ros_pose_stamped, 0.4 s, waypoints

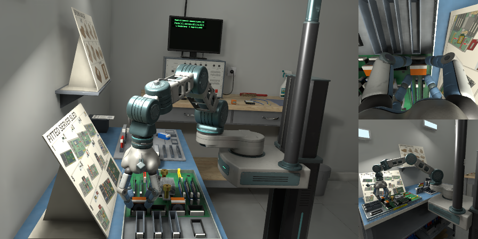R 507 412 50, 1 -2 -100, 70 -72 2, 50, tips 0 -34 156, 36 0 157, 0 35 157, -35 0 157. Base. Camera 513 1277 486, -12 -97 -22, -99 11 7
pose: {position: {x: 0.5071, y: 0.4123, z: 0.0505}, orientation: {x: 0.926, y: 0.377, z: 0.001, w: 0.009}}
gripper: {position: 0.0503}
thumb: {thumb_x: 0.0000, thumb_y: -0.0342, thumb_z: 0.1561}
index: {index_x: 0.0355, index_y: 0.0000, index_z: 0.1571}
middle: {middle_x: 0.0000, middle_y: 0.0352, middle_z: 0.1574}
ring: {ring_x: -0.0348, ring_y: 0.0000, ring_z: 0.1570}
base: {forward: 0.0000, left: 0.0000, turn_left: 0.000}

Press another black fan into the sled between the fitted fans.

pose: {position: {x: 0.5064, y: 0.4000, z: 0.0954}, orientation: {x: 0.926, y: 0.377, z: 0.001, w: 0.009}}
gripper: {position: 0.0537}
thumb: {thumb_x: 0.0000, thumb_y: -0.0362, thumb_z: 0.1571}
index: {index_x: 0.0358, index_y: 0.0000, index_z: 0.1571}
middle: {middle_x: 0.0000, middle_y: 0.0361, middle_z: 0.1573}
ring: {ring_x: -0.0354, ring_y: 0.0000, ring_z: 0.1570}
base: {forward: 0.0002, left: 0.0000, turn_left: 0.000}
